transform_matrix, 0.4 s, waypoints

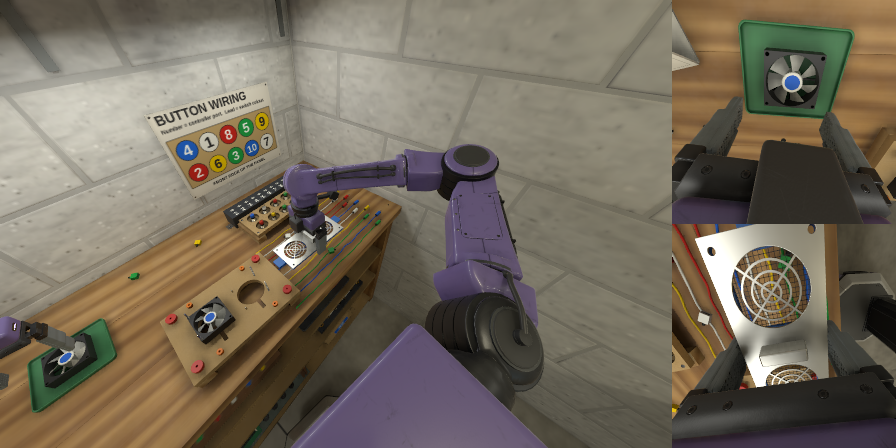R 489 -258 116, 0 0 -100, -99 -14 0, 87. L 600 365 91, -1 0 -100, 3 -100 0, 94. Base. Camera 113 -51 630, 53 -44 -72, -63 -77 0
right matrix: 0.143 -0.990 0.000 0.489 -0.990 -0.143 0.001 -0.258 -0.001 0.000 -1.000 0.116; gripper: 0.087
left matrix: 1.000 0.029 -0.011 0.600 0.030 -1.000 0.004 0.365 -0.011 -0.004 -1.000 0.091; gripper: 0.094
base: 0.000 0.000 0.000

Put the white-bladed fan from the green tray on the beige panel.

right matrix: 0.144 -0.990 0.001 0.489 -0.990 -0.144 0.001 -0.258 -0.001 -0.001 -1.000 0.117; gripper: 0.077
left matrix: 0.994 0.113 -0.004 0.616 0.113 -0.994 -0.002 0.347 -0.005 0.001 -1.000 0.078
